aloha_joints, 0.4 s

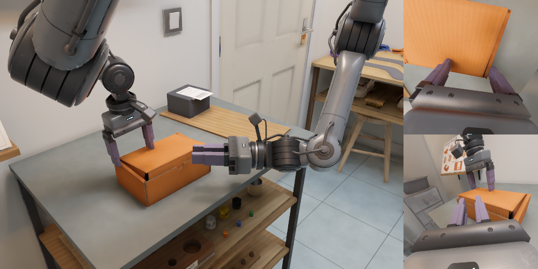R joints 12 23 -107 68 70 13 -134, 310 -18 110, 79 62 0, 62 -79 0, 23. L joints 37 10 -53 60 -71 -49 104, 466 51 88, -1 -9 -100, 14 99 -9, 88. Torso joints 708. Base. Camera -132 468 522, 58 -66 -48, -76 -65 -2
[0.651, 0.171, -0.922, 1.053, -1.247, -0.858, 1.821, 0.94, 0.214, 0.404, -1.859, 1.185, 1.227, 0.232, -2.331, 0.24, 0.708, 0.000, 0.000, 0.000]

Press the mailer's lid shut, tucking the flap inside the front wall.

[0.645, 0.167, -0.933, 1.041, -1.230, -0.860, 1.815, 0.94, 0.208, 0.443, -1.862, 1.233, 1.232, 0.242, -2.347, 0.24, 0.707, 0.000, 0.000, 0.000]
